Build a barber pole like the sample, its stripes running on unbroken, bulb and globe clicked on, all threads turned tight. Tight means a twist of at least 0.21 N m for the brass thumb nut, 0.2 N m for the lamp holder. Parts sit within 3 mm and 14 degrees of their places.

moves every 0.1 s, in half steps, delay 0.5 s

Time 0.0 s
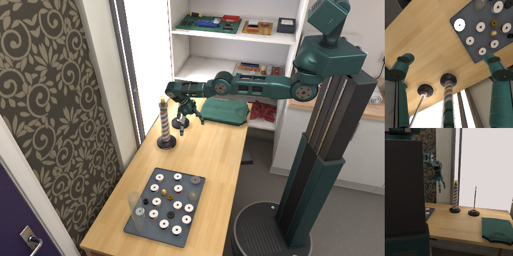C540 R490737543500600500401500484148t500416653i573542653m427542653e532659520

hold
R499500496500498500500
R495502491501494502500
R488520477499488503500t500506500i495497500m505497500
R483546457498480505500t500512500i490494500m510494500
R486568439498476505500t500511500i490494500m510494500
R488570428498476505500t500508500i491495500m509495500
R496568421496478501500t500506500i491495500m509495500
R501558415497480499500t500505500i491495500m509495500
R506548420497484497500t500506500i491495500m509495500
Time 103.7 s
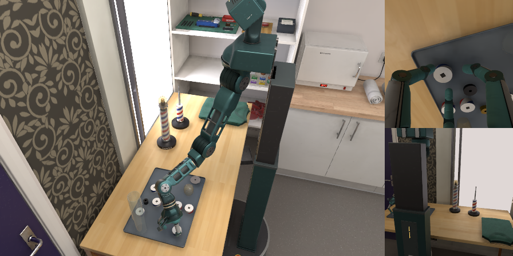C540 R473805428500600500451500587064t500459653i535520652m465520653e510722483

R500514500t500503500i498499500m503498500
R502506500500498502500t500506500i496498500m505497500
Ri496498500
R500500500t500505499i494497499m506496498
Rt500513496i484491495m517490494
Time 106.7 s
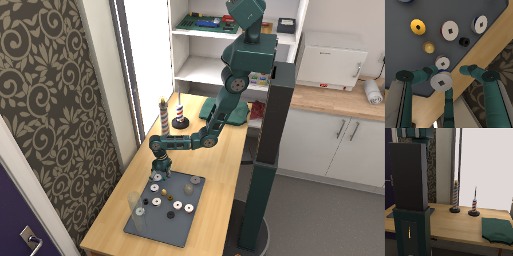C540 R445790495462592490407462503052t500466652i529517652m470518653e516729508

R467440594516462502500
R471436590518464500500
R475430586516466498500
R477424582516466498500m503498500
R481420580514468498500
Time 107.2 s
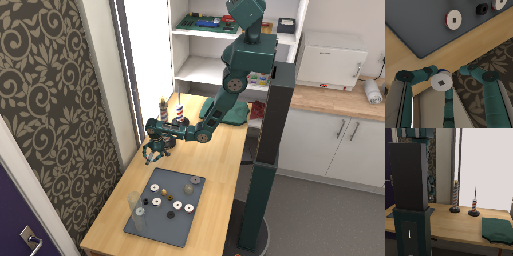C540 R434780522457589487417455466052t500465653i529517652m470517652e509727515

R485420578514468496500
R491416578514470494500
R495416576512470494500
R501416576512472494500m503499499
R507416576512472492500
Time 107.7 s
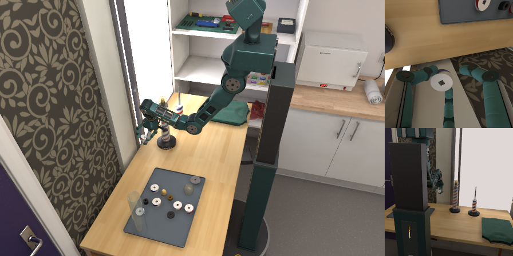C540 R427762545461591486434462436052t500466653i529517652m470517653e498720524

R515418578512472492500
R521420578512474492500m502499498
R527426580510476490500t500503499
R533430582510476490500
R541438584510476490500
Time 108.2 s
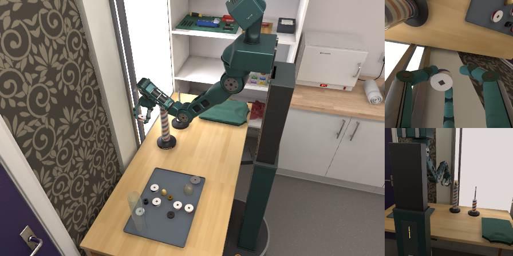C540 R425740566469594487453473416052t500465653i529517652m470517653e489710535

R549448586510476490500m503498500
R557460588510478490500
R561470588508480490500t500502500
R567482586508482490500
R571492586508484490500
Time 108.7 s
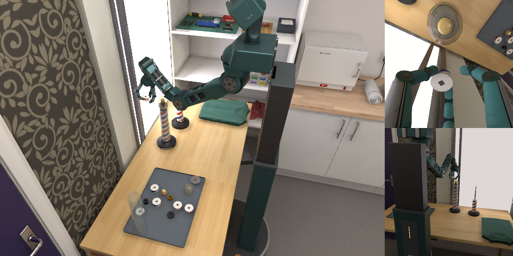C540 R431720588480598490473485405052t500466652i529517652m470517652e484698548

R573504584506486492500
R575514583506488492500
R577526577504490494500
R578536571504490494500
R572546560504492496500t500502499
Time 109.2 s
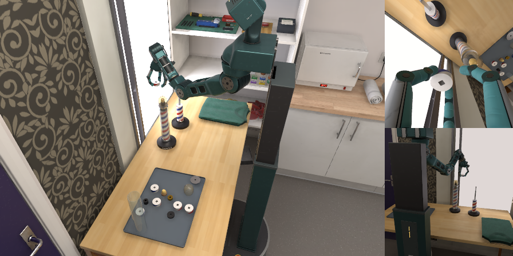C540 R447710611491599495491494401052t500466653i529517652m470517652e489692561

R560552550504494498500
R540548532502496498500
R522538516
R510530506
R504524502502500500500
